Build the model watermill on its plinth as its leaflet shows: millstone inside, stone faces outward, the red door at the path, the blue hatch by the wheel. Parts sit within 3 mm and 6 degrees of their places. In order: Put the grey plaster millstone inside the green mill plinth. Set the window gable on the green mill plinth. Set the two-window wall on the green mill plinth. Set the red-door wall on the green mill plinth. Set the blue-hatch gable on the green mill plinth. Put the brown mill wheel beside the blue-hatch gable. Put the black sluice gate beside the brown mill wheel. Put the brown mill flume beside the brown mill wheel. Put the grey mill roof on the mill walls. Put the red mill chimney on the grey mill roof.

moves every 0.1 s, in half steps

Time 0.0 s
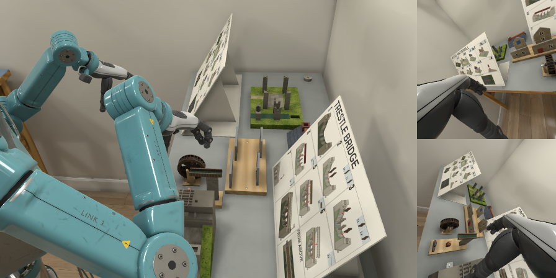C539 R481632405500600500575500566096t515488623i521606624m504606625e478618326 L430643478500600500424500434096t515512623i521394624m504394625e354638453

hold
L500486500e504494514
L500462500e511484533
L500440500e528476542
L500422500e544472537
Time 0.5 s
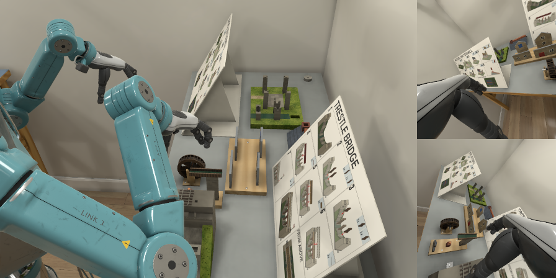C539 R481632405500600500575500566096t515488623i521606624m504606625e478618326 L430636478500600500425500434096t515512623i521394624m504394625e357635459

L500428500e546474526
L503446500e517462554
L503444500500502500500e483418619
L497422503e477370654
L493404505e488352632
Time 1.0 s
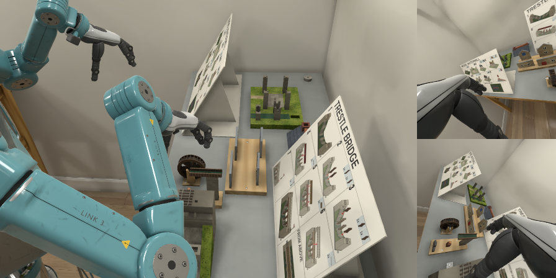C539 R481632405500600500575500566096t515488623i521606624m504606625e478618326 L430615478500600501424501435096t515512623i521394624m504394625e360617481

L495400503497498500500e499360591
L497410500e503382558
L497426500e503410537
L499452502e502444520
L500480503
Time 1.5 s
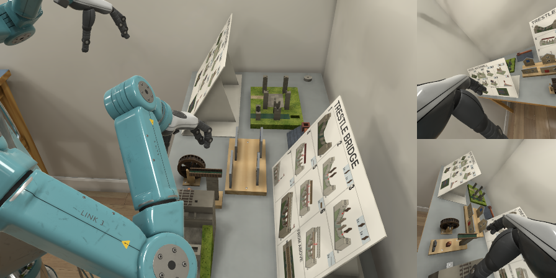C539 R481632405500600500575500566096t515488623i521606624m504606625e478618326 L429596479500600500425500434096t515512623i521394624m504394625e361590496

hold
L500500500
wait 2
B500502496
B500506491
B500510485
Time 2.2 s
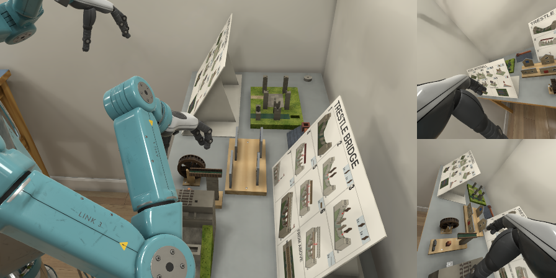C539 R481632405500600500576500565096t515488623i521606624m504606625e476618326 L430596478500600500424500435096t515512623i521394624m504394625e362589498

B500514478
B500518472
B500522467
B501525461
B501528455
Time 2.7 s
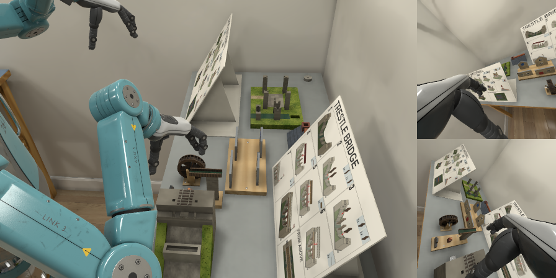C539 R477632401500600500583500556096t515488623i521606624m504606625e463618323 L435596480500600500417500445096t515512623i521394624m504394625e370589506

B501531450
B501535446
B502538442
B502540437
B502542433
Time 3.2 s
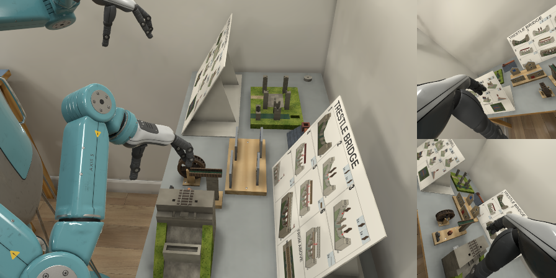C539 R469632394500600500593500536096t515488623i521606624m504606625e439618321 L444596481500600500407500464096t515512623i521394624m504394625e387589520

B502545430
B503547427
B503549424
B503550421
B503551419
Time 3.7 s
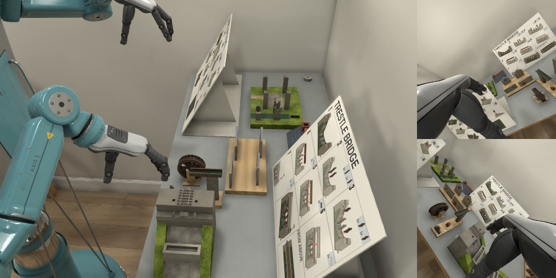C539 R456632388500600500600500508096t515488623i521606624m504606625e406618326 L457596478500600500400500492096t515512623i521394624m504394625e413589533

B504552418
B504553418
B503553417
B503553417
B504553417
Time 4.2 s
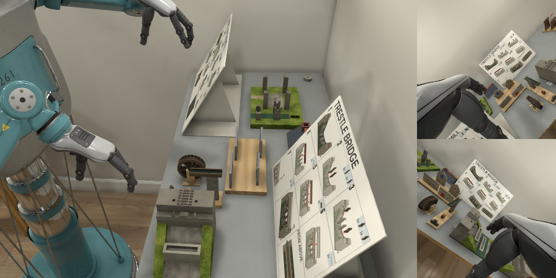C539 R440632386500600500597500476096t515488623i521606624m504606625e374618344 L470596471500600500403500524096t515512623i521394624m504394625e446589537

B504552418
B503551419
B503550421
B503549424
B503547426
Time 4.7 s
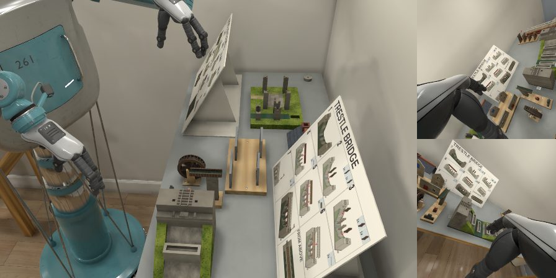C539 R425632389500600500585500448096t515488623i521606624m504606625e349618369 L480596461500600500415500552096t515512623i521394624m504394625e477589531

B502545429
B502543433
B502540437
B502538440
B501535445
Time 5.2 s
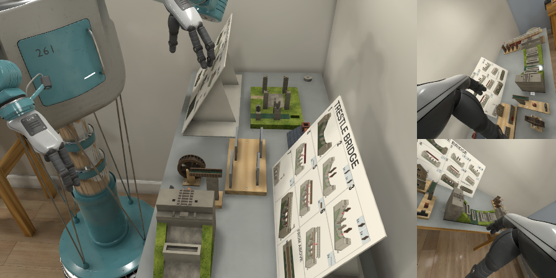C539 R414632395500600500569500428096t515488623i521606624m504606625e335618395 L485596451500600500431500572096t515512623i521394624m504394625e500589519

B501532450
B501528455
B501525460
B500522466
B500518472
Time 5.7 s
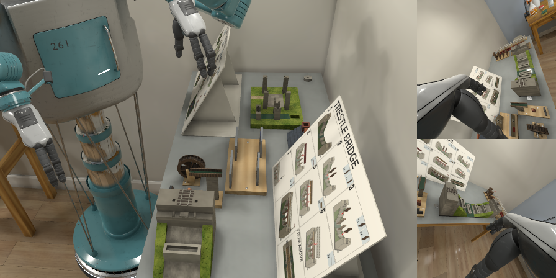C539 R408632400500600500556500417096t515488623i521606624m504606625e330618413 L487596443500600500444500583096t515512623i521394624m504394625e513589508

B500514478
B500511483
B500507489
hold
hold
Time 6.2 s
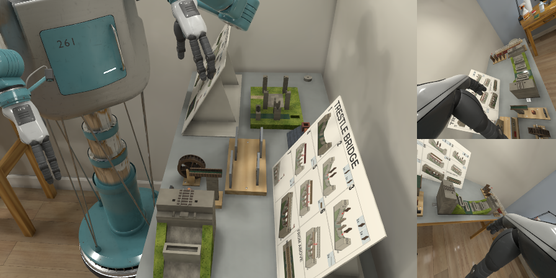C539 R406632402500600500551500414096t515488623i521606624m504606625e329618420 L488596441500600500449500586096t515512623i521394624m504394625e517589504

hold
hold
hold
E501500
E513500
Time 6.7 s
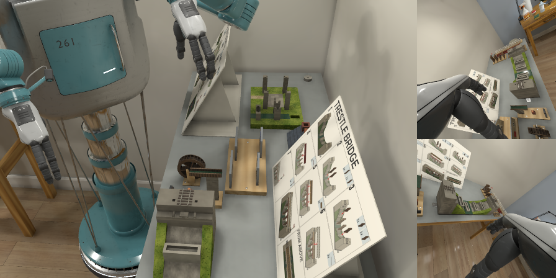C539 R406632402500600500551500414096t515488623i521606624m504606625e329618420 L488596441500600500449500586096t515512623i521394624m504394625e517589505

E536499
E567497
E598496
E625495
E643495
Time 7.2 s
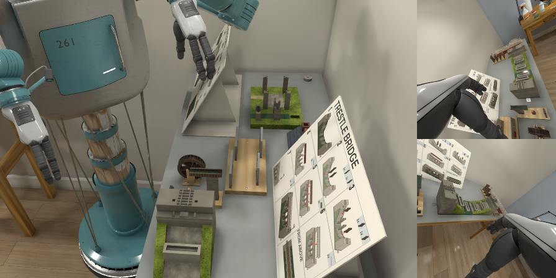C539 R406632402500600500551500414096t515488623i521606624m504606625e329618420 L488596441500600500449500586096t515512623i521394624m504394625e517589505

E652494
E651494
E640495
E620496
E592497
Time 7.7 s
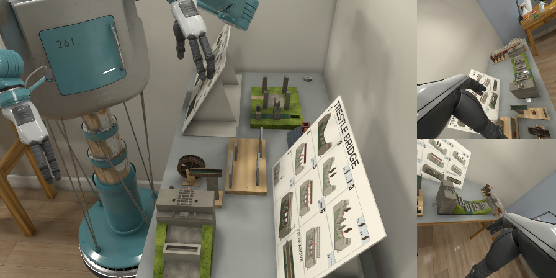C539 R406632402500600500551500414096t515488623i521606624m504606625e329618420 L488596441500600500449500586096t515512623i521394624m504394625e517589505

E558498
hold
hold
hold
hold
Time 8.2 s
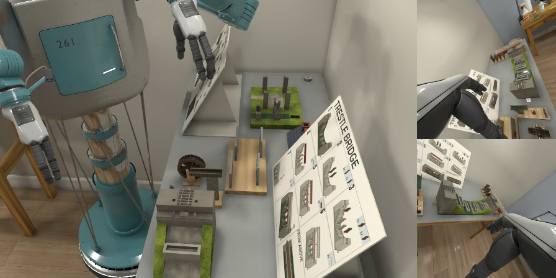C539 R406632402500600500551500414096t515488623i521606624m504606625e329618420 L488596441500600500449500586096t515512623i521394624m504394625e517589505

hold
hold
L518508510500492500500e513494524
L539520522500484500500e523486548
L560538534500476500500e534480580
L574554543500472500500t500498501i500502501m500503500e533476600
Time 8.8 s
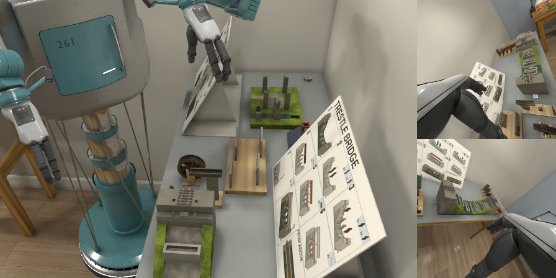C539 R406632402500600500551500414096t515488623i521606624m504606625e329618420 L497602446500600500438500578096t515512623i521394624m504394625e522587514

L585566549500468500500t500492501i500508501m500508500e521492603
L588570552500464500500t500489501i500511501m500512500e511504597
L588572552500464500500t500488500i500513500m500512500e504506591
L587570554500464500500t500488500i500511500m500512500
L586568562500464500500t500488500i500511500m500512500
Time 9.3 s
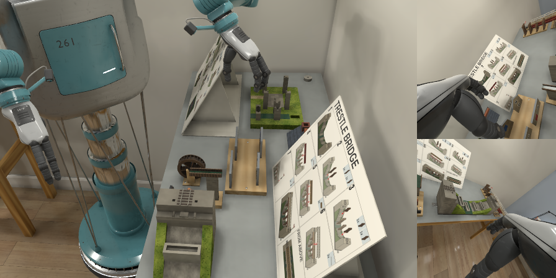C539 R406632402500600500551500414096t515488623i521606624m504606625e329618420 L520620460499600500416499554070t515496624i521411625m504411625e525586539

L582562569500464500500t500486500i500512500m500512500
L577558578501464498500t500494500i500506500
L572556585501466498500t500491500i500505500m500502500
L565550593500466500500t499500500i500502500m500502500
L558544601500468500500t500497500i500504500m500504500
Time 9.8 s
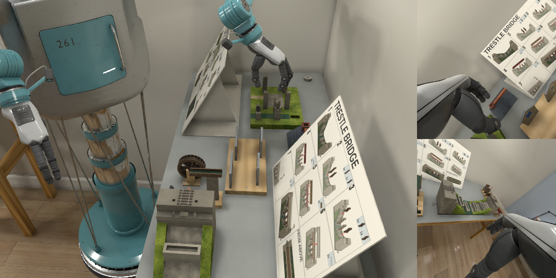C539 R406632402500600500551500414096t515488623i521606624m504606625e329618420 L540635482499600500403499525049t515485624i521421625m504420625e522579559

L550536606500468500500t500492499i500507499m500505499
L544532611500470500500t502478496i500515497m500508498
L538526615500472500500t500498500i500502500m500501500
L535524618501472498500t500506501i500495501
L536524616500474500500t499512502e470442538
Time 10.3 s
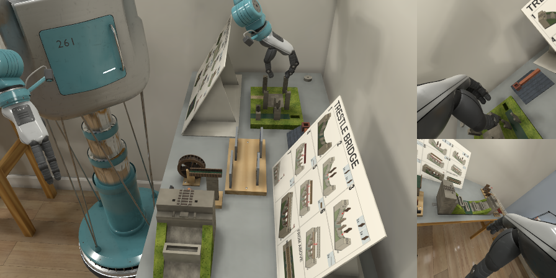C539 R406632402500600500551500414096t515488623i521606624m504606625e329618420 L551643512500600500400500499039t515479624i521426625m504425625e516561574

L538528615500476500500
L543530613500476500500
L548534610502478501500
L554536606500480500500
L557540605500482500500
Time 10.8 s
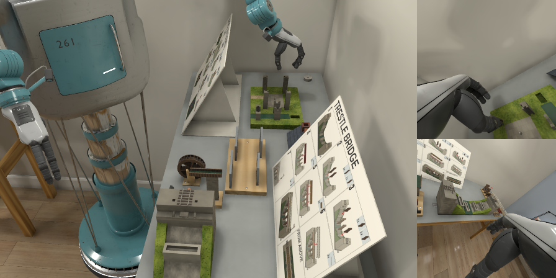C539 R406632402500600500551500414096t515488623i521606624m504606625e329618420 L564652541500600500402500479044t515483625i521424625m504424625e511553579

L560544601501484498500
L562546596501484498500
L565548593502486501500
L568550590502488501500
L570552590501488498500
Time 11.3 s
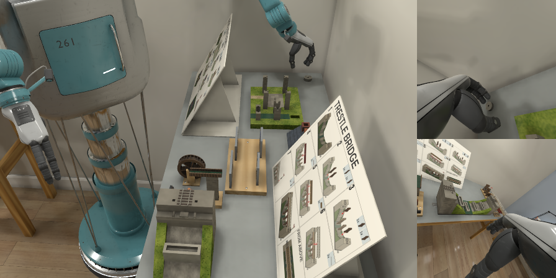C539 R406632402500600500551500414096t515488623i521606624m504606625e329618420 L582665566499600500406499466044t515483625i521424625m504424625e514560577

L569552588501488498500
L557550573501490498500
L543552553501492498500
L527552531
L514548513
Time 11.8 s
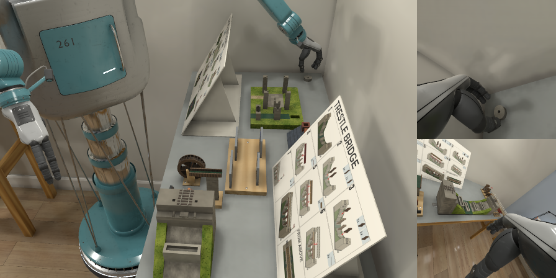C539 R406632402500600500551500414096t515488623i521606624m504606625e329618420 L593677581500600499408500460044t515483625i521424625m504424625e518579570

L505532504502498501500
hold
hold
hold
hold
hold
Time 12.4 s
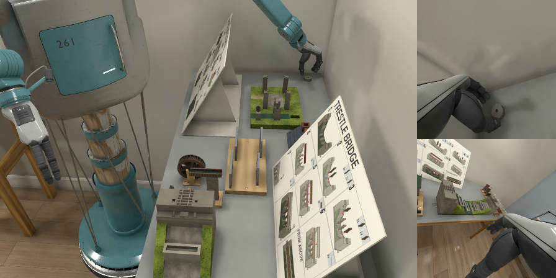C539 R406632402500600500551500414096t515488623i521606624m504606625e329618420 L594680581500600500409500459044t515483625i521424625m504424625e518584568

L501514498
L501526496
L501530496
L501526498t500496500i500503500m500502500
L500520500t500493500i500505500m500505500
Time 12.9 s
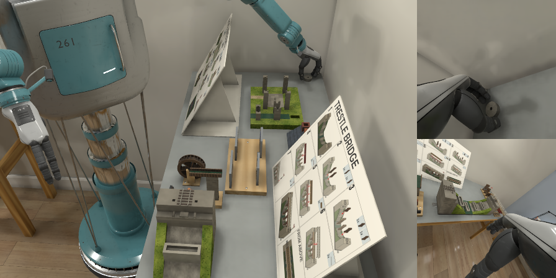C539 R406632402500600500551500414096t515488623i521606624m504606625e329618420 L594686580500600500409500459043t515482625i521424625m504424625e517590565

L500512500i500505500
L502506501t500495500i500505500m500505500
L500504500t500495500i500505500m500505500
Li500505500m500505500
Lt500494500i500505500m500505500
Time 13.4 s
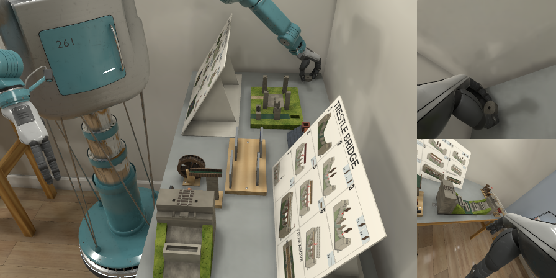C539 R406632402500600500551500414096t515488623i521606624m504606625e329618420 L594687580500600500409500459030t515476625i521431625m504432625e517592565

Lt500494500i500505500m500505500
Lt500498499i500501500m500505500
Lt500494498i500503499m500500499
Lt501488497i500506498m500501499
Lt501481495i500510497m500503498
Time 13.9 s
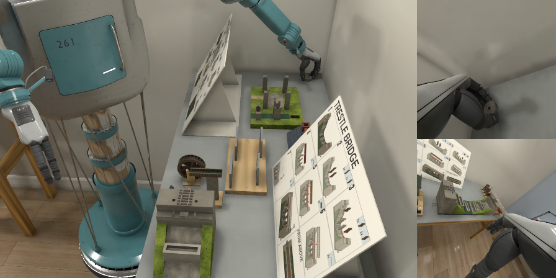C539 R406632402500600500551500414096t515488623i521606624m504606625e329618420 L594687581500600500409500459025t515475624i521434625m504435625e517592565

Li499511497m500505498
hold
L498500499
L498494499
L500484500
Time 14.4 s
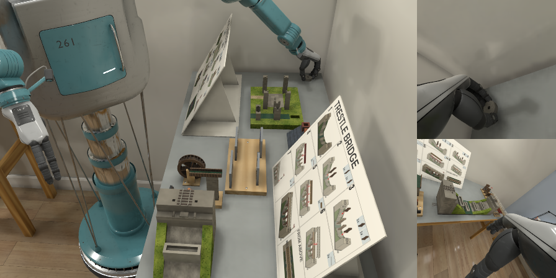C539 R406632402500600500551500414096t515488623i521606624m504606625e329618420 L594687580500600500409500459024t515473624i521434625m504435625e517591565

L500474500
L500476500
hold
hold
L500498500t502486497i500510497m500504499
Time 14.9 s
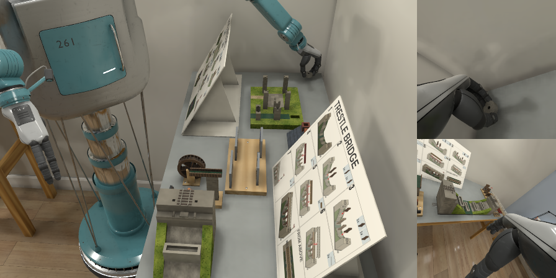C539 R406632402500600500551500414096t515488623i521606624m504606625e329618420 L594683581500600500409500459023t515473624i521434625m504435625e518587567

Lt502489498i500508498m500503499
hold
L500498500
L497482497t501488497
L491462490500496500500
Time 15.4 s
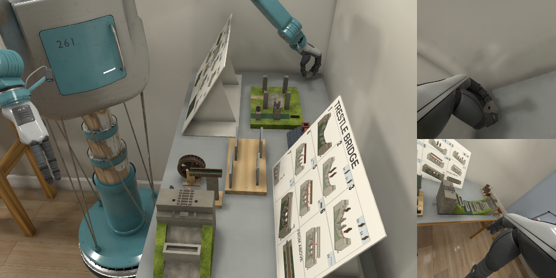C539 R406632402500600500551500414096t515488623i521606624m504606625e329618420 L594681580500600500409500459024t515474625i521434626m504435625e518584568

L476450479500486500500
L457444464498478499500
L442436448498468499500i499509497
L428430434501458498500t501486496i499510497m501504499
L423436422501448498500t501484496i499511497
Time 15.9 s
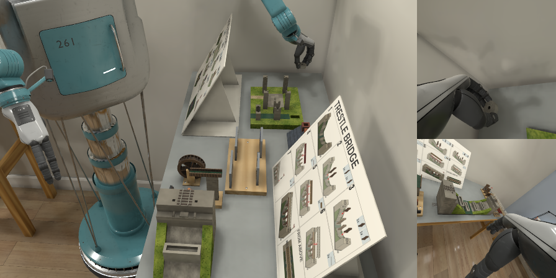C539 R406632402500600500551500414096t515488623i521606624m504606625e329618420 L584668572501600500418501442024t515473625i521434625m504435625e516564575

L421446415500438500500m501505499
L422462409499430502500
L421476405499428502500i500512497m500505498
L425492404500430500500
L433506413502438501500
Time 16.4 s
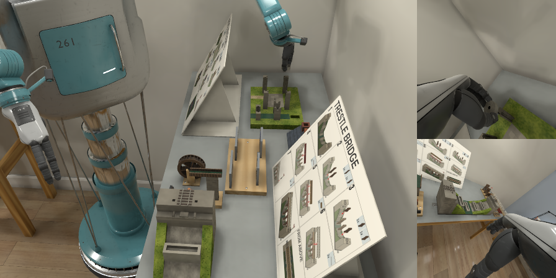C539 R406632402500600500551500414096t515488623i521606624m504606625e329618420 L562656547504600501470502405023t515473624i522434626m504435625e518569571

L452524437501458503500
L472534465499476504500
L488526485499490502500t501486497i499510497m500504499
Lt501489497i499508497m500503499
hold
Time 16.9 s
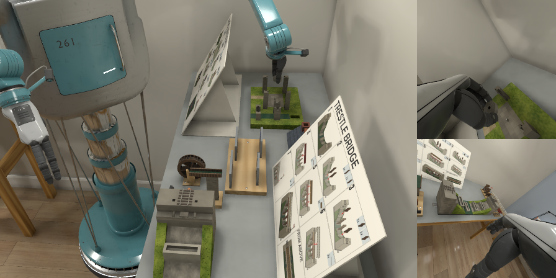C539 R406632402500600500551500414096t515488623i521606624m504606625e329618420 L555661538503600502491503400023t515474625i522435626m504436625e520578565

Lt501488497i499508498
hold
hold
hold
L498520499499498504500
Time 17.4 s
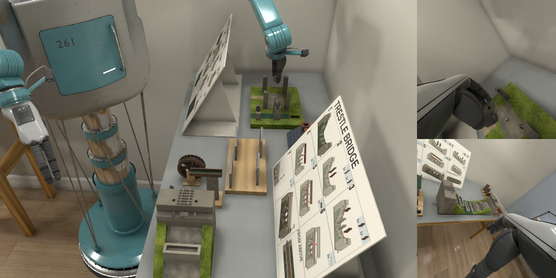C539 R406632402500600500551500414096t515488623i521606624m504606625e329618420 L555661538503600502491503400024t515474624i521434626m504435625e520578565

L497542497497498508500
L497558497
L498560499499500502500e504528476
L500554500
L501542498500500500500t501486496i500510497
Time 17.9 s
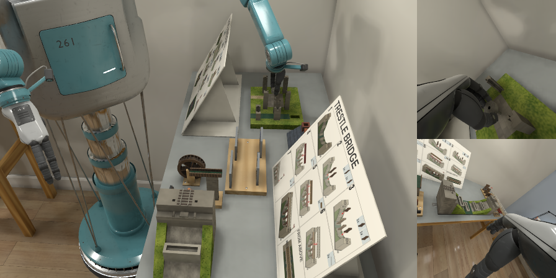C539 R406632402500600500551500414096t515488623i521606624m504606625e329618420 L554675537499600501492501400024t515474624i521434626m504435625e521585560

L499526502t501487497i500509497
Lt501488498
Li499508498
hold
hold
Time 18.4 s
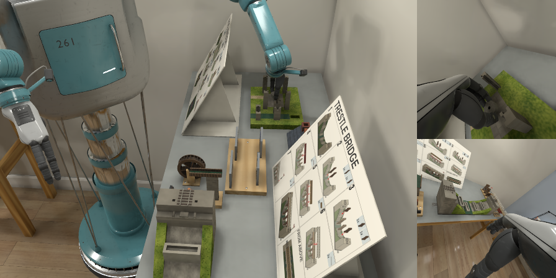C539 R406632402500600500551500414096t515488623i521606624m504606625e329618420 L554678537499600501492501400024t515474625i521434625m504435625e521587559

hold
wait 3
L501502498
L501506498
L500508500498500499500
L500508500
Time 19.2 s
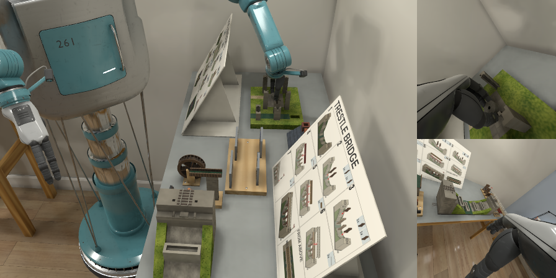C539 R406632402500600500551500414096t515488623i521606624m504606625e329618420 L554679537499600501492501400024t515473625i521434626m504435625e521587558

L500508500
L500510500
L500510500
L500508500
L500508500
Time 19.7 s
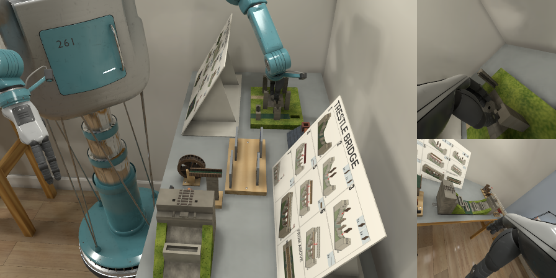C539 R406632402500600500551500414096t515488623i521606624m504606625e329618420 L554682537499600501492501400024t515473625i521434626m504435625e521589558

L500508500
L500506500
hold
Lt501487496i500510497
Lt501485496i500511497m501504498
Lt501484495i499512496m501505498
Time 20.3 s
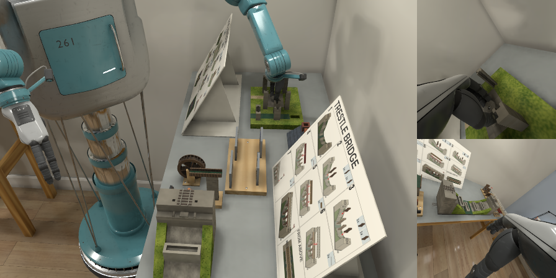C539 R406632402500600500551500414096t515488623i521606624m504606625e329618420 L554682537499600500492500400023t515473625i521434625m504435625e520589557

Lt501488497i499509498m500504499
Lt500496499i500503499m500501500
Lt500501500i500499500m500499500
Lt500501500i500499500m500498500
Lt500502500i500498500m500498500
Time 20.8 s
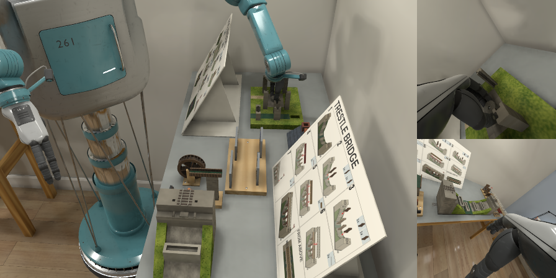C539 R406632402500600500551500414096t515488623i521606624m504606625e329618420 L554682537499600501492501400026t515475624i521433626m504434625e520589557

Lt500503500i500498500m500498500
Lt500506500i500495500m500495500
Lm500495500
hold
hold
Li500499500
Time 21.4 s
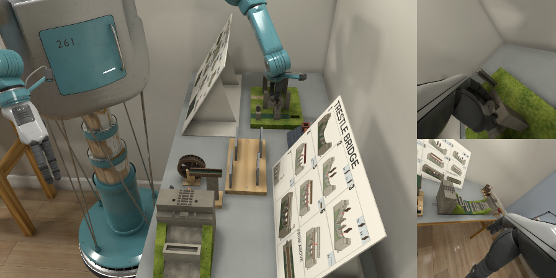C539 R406632402500600500551500414096t515488623i521606624m504606625e329618420 L554682537499600501492501400037t515480624i521427625m504428625e520589557

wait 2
Lt501501500
L500498500
L500474500i499499500
L502444494500502500500t500499500i499500500
L505418479500510500500i500501500
L511406457500520500500
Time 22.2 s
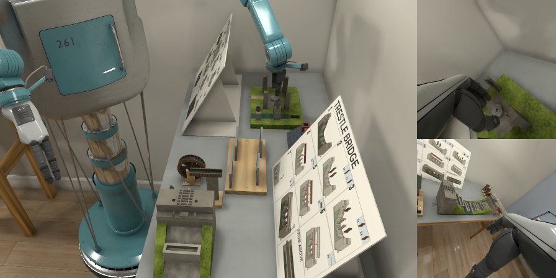C539 R406632402500600500551500414096t515488623i521606624m504606625e329618420 L555669534500600501487500401037t516480624i521427625m504428625e521584560

L516408431500532500500
L518414411502542501500
L516422400502548501500
L511426396500552500500
L502432392498558499500
